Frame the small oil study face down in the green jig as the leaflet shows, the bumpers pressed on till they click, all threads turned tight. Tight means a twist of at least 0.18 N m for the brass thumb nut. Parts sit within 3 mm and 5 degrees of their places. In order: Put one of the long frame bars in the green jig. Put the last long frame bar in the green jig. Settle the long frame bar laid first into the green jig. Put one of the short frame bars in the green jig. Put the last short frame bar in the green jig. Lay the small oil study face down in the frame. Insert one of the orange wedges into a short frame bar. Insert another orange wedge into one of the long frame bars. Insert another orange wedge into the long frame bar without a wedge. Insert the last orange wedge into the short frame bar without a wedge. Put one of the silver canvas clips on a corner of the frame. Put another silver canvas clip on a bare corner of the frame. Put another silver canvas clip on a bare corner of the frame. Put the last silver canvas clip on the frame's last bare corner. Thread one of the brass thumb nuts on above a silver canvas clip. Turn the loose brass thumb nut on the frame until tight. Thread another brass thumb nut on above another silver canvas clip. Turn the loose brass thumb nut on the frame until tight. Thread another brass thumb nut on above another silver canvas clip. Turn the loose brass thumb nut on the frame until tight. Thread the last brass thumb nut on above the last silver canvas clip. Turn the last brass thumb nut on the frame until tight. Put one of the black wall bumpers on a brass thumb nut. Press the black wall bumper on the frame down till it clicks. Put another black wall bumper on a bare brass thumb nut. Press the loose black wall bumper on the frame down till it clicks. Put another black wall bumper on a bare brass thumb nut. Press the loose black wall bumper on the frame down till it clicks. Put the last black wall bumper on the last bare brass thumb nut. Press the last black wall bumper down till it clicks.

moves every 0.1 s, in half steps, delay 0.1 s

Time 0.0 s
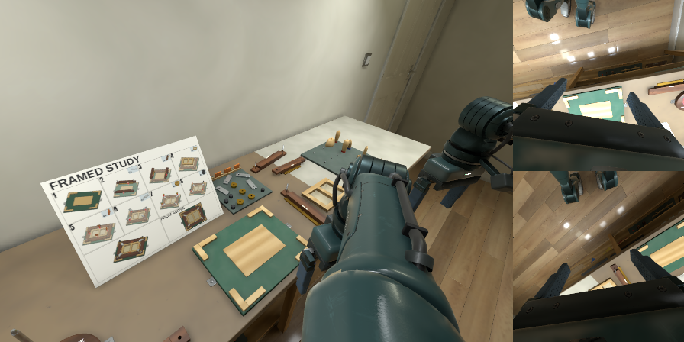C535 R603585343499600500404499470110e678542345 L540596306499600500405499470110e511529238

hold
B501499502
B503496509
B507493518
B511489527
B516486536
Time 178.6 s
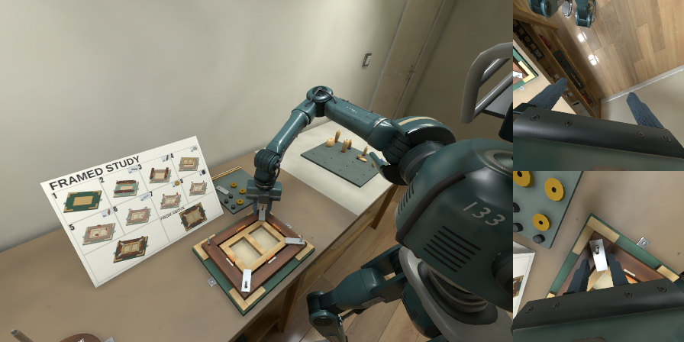C535 R513641394500600500600500499034e561559446 L533596251500600499503499400110e591528204

R445430556502460499500
R429434571500448500506
R420458582500438500500
R418486586500436500500
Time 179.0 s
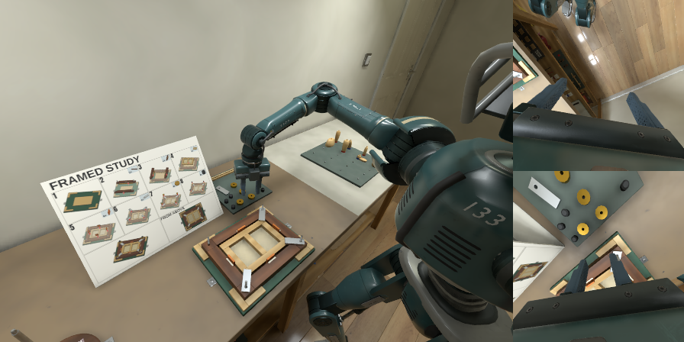C535 R500628408500600500594500533040e562557446 L534596251500600499503499400110e591528204

R422520582502438499500
R430542573502444499500
R443556560501454502500
R454558548501464502500
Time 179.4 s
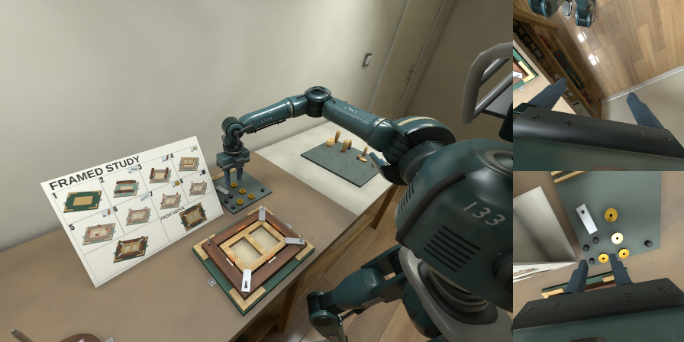C535 R486633421501600500577500564040e557560443 L533596251500600499503499400110e591528204

R467552535501472502500
R476542525501480502500
R484530516501488502500
R491522508501494502500
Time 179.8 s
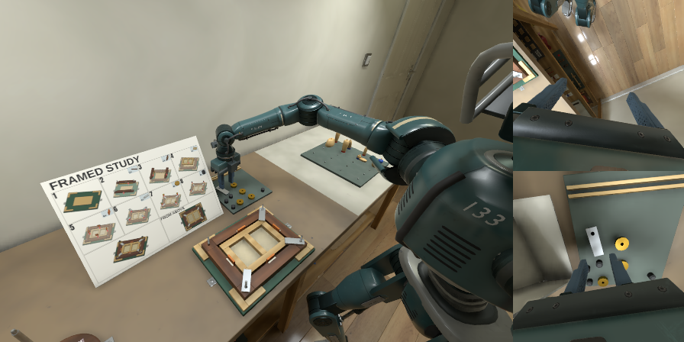C535 R479644429500600500564500577040e551567438 L533596251500600499503499400110e591528204

R495516504500496500500
R498510501
R500504500
hold
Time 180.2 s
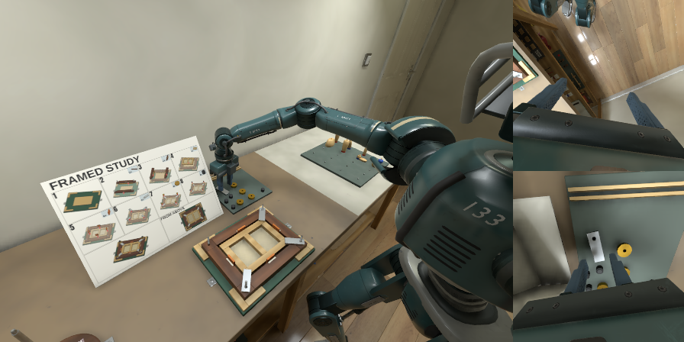C535 R479646429500600500562500578040e550568437 L533596251500600499503499400110e591528204

hold
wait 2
R500508500
R498520501e493500495
R497530500e491506489
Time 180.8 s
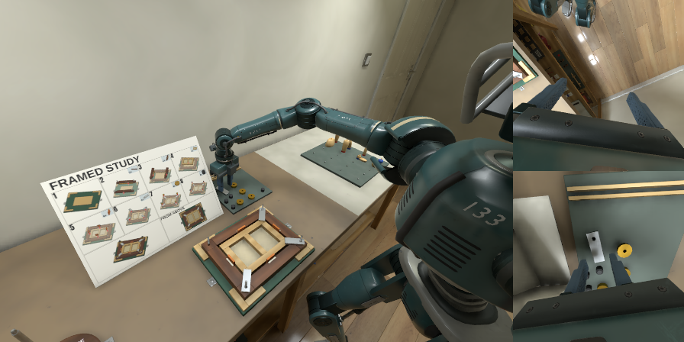C535 R479647429500600500562500578040e550568437 L534596251500600499503499400110e591528204

R497530500e492512491
R500526500e499514496
R500516500
R500508500
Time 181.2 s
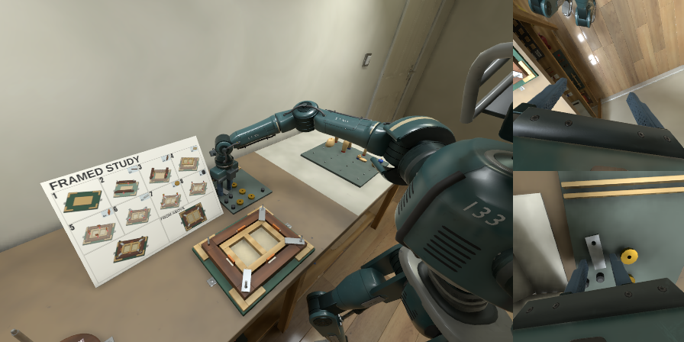C535 R479653429500600500562500578040e548570435 L533596251500600499503499400110e591528204

R500502500
R500500500
R500500500501500502470
hold
hold
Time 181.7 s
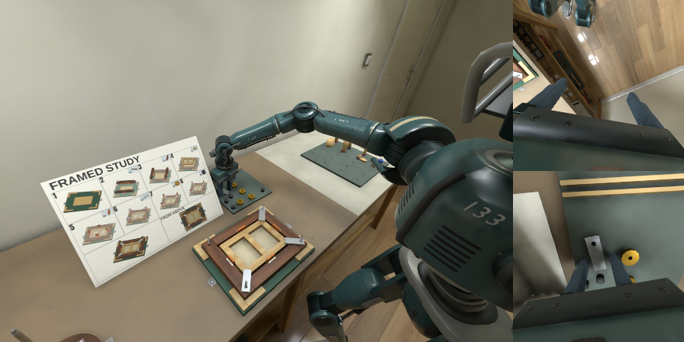C535 R479654429499600500562500578034e548571435 L533596251500600499503499400110e591528204

hold
hold
hold
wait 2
R500484500
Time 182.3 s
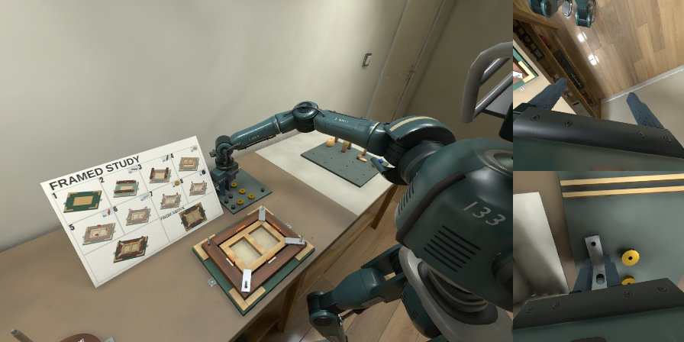C535 R479654429499600500562500578021e549571435 L533596251500600499503499400110e591528204

R500464500
R500432500
R500406500
R500386497
